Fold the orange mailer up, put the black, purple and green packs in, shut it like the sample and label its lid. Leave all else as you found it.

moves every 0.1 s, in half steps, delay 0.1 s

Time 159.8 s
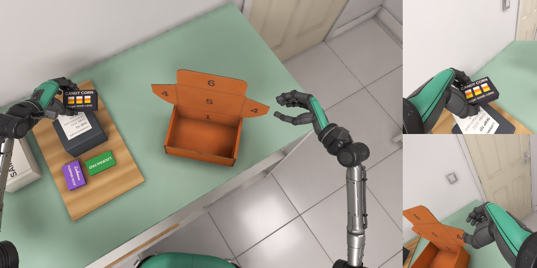C570 R558687340414544527523487596027t514526624i521568625m503568625r487569622l473571609e601708229 L417700349537591519508518402053t515489624i521421625m504421625r487421622l473425610e382694240

L611500469496510498500
L611500469496510498500t500485499r501501500
L611498469494510498500
L611500471494510498500
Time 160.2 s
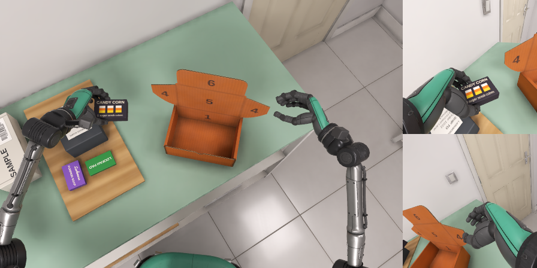C570 R558687340414544527524487596027t514526624i521568625m503568625r487569622l473571609e601708229 L443700341540591513500515401053t516489624i521421625m504421625r488421621l473425610e386697244

L610500474496510498500
L612502481496510498500
L613504487496510498500e549510546
L615504491496510498500
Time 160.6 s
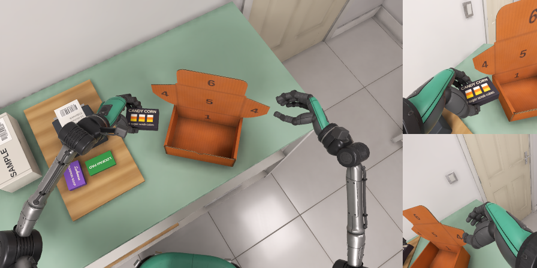C570 R558687341414544527524487596027t514526624i521568625m503568625r487569622l473571609e601708229 L464700337541591508494512401053t515489625i521421625m504421625r488421621l473425610e395700252

L615504493496510498500
L615504493496510498500
L611510493496510498500
L605518492496508498500
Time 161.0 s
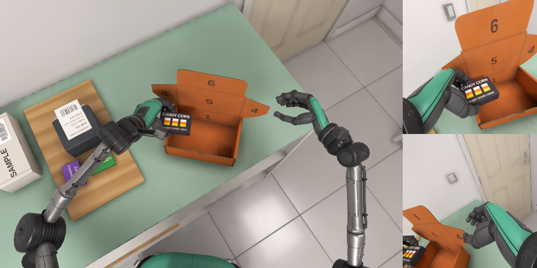C570 R558687341414544527524487596027t514526624i521568625m503568625r487569622l473571609e601708229 L488702335542591503487509401053t515489625i521421625m504421625r488421621l473425610e408702261

L591534491498506498500
L573550492
L549568494500502500500
L524580496
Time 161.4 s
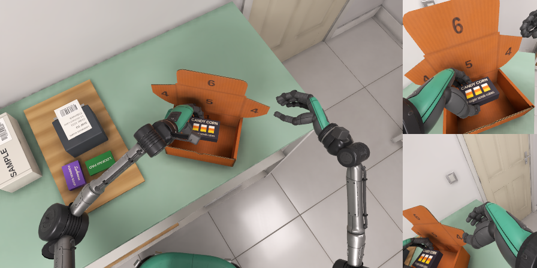C570 R558687341414544527524488596027t514526624i521568625m503568625r487569622l473571609e601708229 L505710333543590500484507402053t515489625i521421625m504421625r488421621l473425610e418706263

L508580499e496526480
L502568498
L498548500t499484498r500502500
L498532498
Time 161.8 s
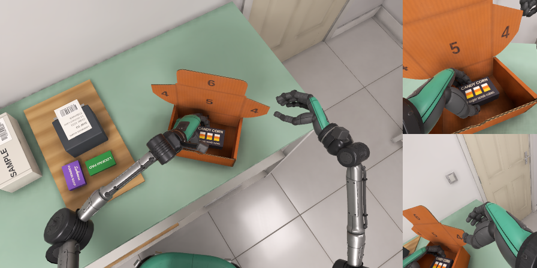C570 R558687341414544527524487596027t514526624i521568625m503568625r487569622l473571609e601708229 L508727333543590499483507402053t515489625i521421625m504421625r488421621l473425610e417711259

L500516498t500492500i500504500m500502500r500501500
L500506500t501500500i500499500m500501500r500501500
Lt501501500m500499500r500499500l500499500
Lt501501500i500498500m500498500r500498500l500498500
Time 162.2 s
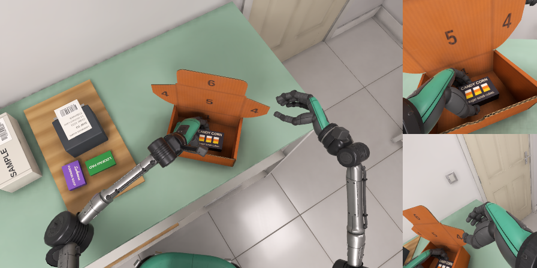C570 R558687340414544527524487596027t514526624i521568625m503568625r487569622l473571609e601708229 L507729333543590499483507402057t515491625i521419625m504419625r488420622l473424610e417712258

Lt500502500i500498500m500497500r500497500l500497500
Lt500502500i500497500m500497500r500497500l500496500
Lt500507500i500493500m500493500r500492500l500488500
Lt500504500l500487499
Lm500495500
Lt500499500r500498500
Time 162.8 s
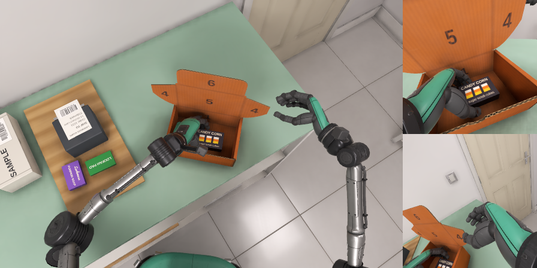C570 R558687340414544527524487596027t514526624i521568625m503568625r487569622l473571609e601708229 L507729333543590499483507402069t515496625i521412625m504412625r488411622l473409609e417712258

hold
hold
L500456500
L498414500
L486394499
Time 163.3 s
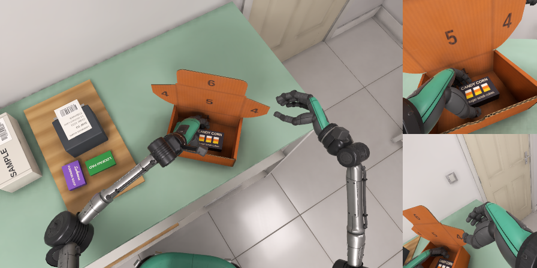C570 R558687341414544527524488596027t514526624i521568625m503568625r487569622l473571609e601708229 L507723333543590500483507402069t515495625i521412625m504411625r488411622l473409609e418710260

L470408500t500498500i500503500m500503500r500503500l500502500
L440426501500504502500t500497500i500502500m500501500
L414448501502512504500t500492500i500505500m500502500e442470492
L396468500503522508500t499500500i500501500
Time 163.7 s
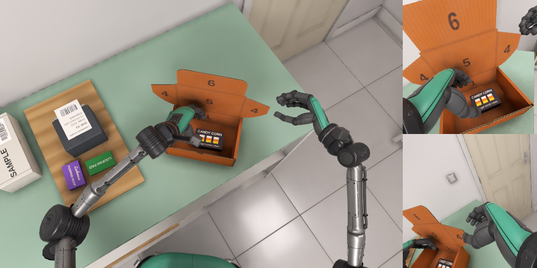C570 R558687340414544527524487596027t514526624i521568625m503568625r487569622l473571609e601708229 L499706333542591499481507402065t515493625i521414625m504413625r488413622l474414610e411703262

L388480497505530510500t500495500i500503500m500503500
L386488495505532512500t500502500i500499500m500501500
L388492493505532512500
L393494484505534512500i500498500
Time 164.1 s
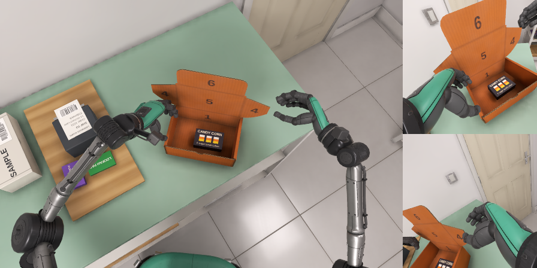C570 R558687340414544527523487596027t514526624i521568625m503568625r487569622l473571609e601708229 L476703333534594495461509408060t515490625i521416625m504415625r488414622l474415610e398699255

L398496470505534512500
L403502454505532512500
L408504445505532512500
L410506439505532512500
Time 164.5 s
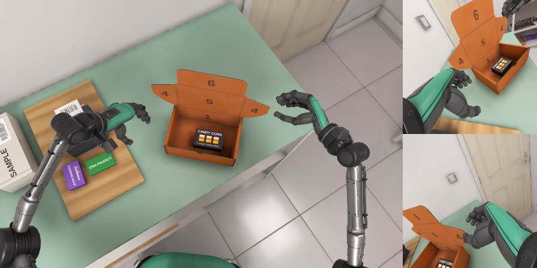C570 R558687341414544527523487596027t514526624i521568625m503568625r487569622l473571609e601708229 L454703326525597493441509420062t515492625i521414625m504414625r488414622l474415610e386696245

L410506439505532512500
L410506439505534512500
L408506439503534512500
L408506439503532512500
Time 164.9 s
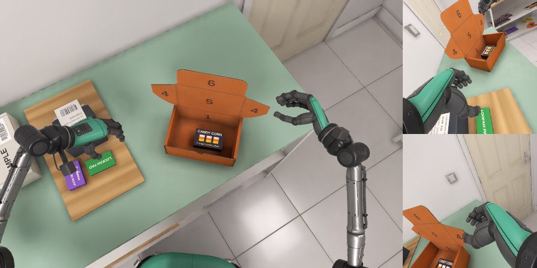C570 R558687340414544527523487596027t514526624i521568625m503568625r487569622l473571609e601708229 L435704314515599493423507436063t515492625i521414625m504414625r488414622l474415610e375690232

L408506439503530512500
L418506443503530512500e471446438
L428504450503528510500e485484455
L445506462503522508500e498518474
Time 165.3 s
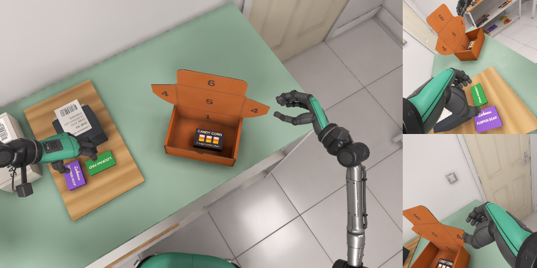C570 R558687340414544527523487596027t514526624i521568625m503568625r487569622l473571609e601708229 L417705302505600495411502454063t515492625i521414625m504414625r488414622l474415610e369681219

L468506479
hold
hold
hold
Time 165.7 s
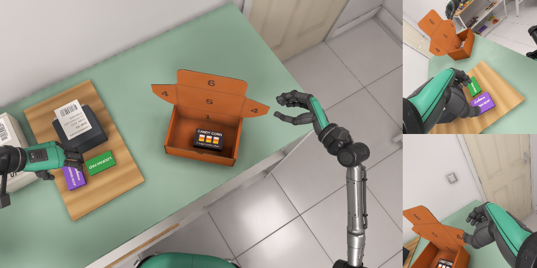C570 R558687340414544527524487596027t514526624i521568625m503568625r487569622l473571609e601708229 L411705299502600496408501461063t515492625i521414625m504414625r488414622l474415610e369684218

hold
hold
L500502498
hold
L500502500
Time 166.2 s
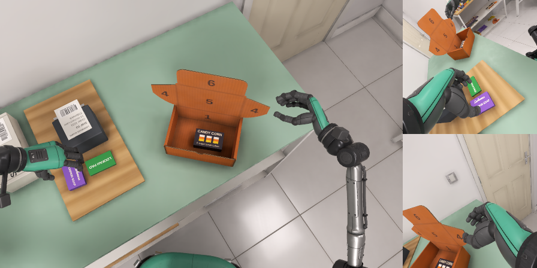C570 R558687340414544527524487596027t514526624i521568625m503568625r487569622l473571609e601708229 L411706299502600496408500461063t515492625i521414625m504414625r488414622l474415610e369684217

hold
hold
L494538498500498500500
L490574497500496500500
L490586497500494500500
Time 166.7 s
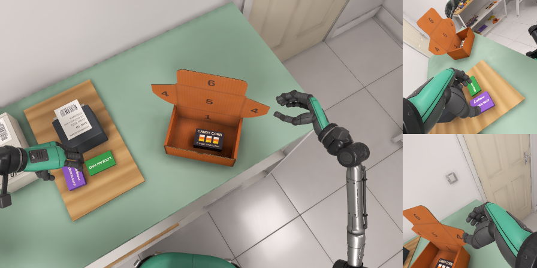C570 R558687340414544527524487596027t514526624i521568625m503568625r487569622l473571609e601708229 L410711298502600495409500460063t515492625i521414625m504414625r488414622l474415610e371689216

L492572499
L496556498
L500542498
L500532500
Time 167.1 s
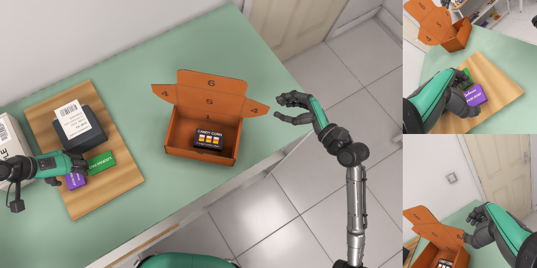C570 R558687340414544527524487596027t514526624i521568625m503568625r487569622l473571609e601708229 L409725298503600496409500457063t515492625i521414625m504414625r488414622l474415610e372696213

L500526500
L500516500
hold
hold
